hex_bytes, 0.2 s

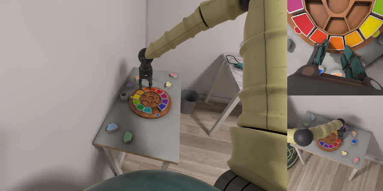R 12 561 669, 0 100 10, -100 0 -4, 48. Base. Camera 609, 0 70 71, 100 0 0

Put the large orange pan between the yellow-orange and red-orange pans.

80080080080D8097FF7A6800800800
